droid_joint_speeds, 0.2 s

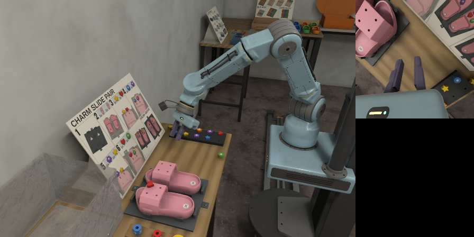R joints -57 35 -38 104 -99 -43 -71, 545 333 106, 29 44 -85, 83 -56 -1, 24. Torso joints 403. Base. Camera 272 1150 673, 26 -82 -50, -95 -30 0

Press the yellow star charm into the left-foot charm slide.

[0.36, -0.19, -0.05, 0.37, 0.26, -0.29, -0.79, 0.66, -0.002, 0.000, 0.000, 0.00]
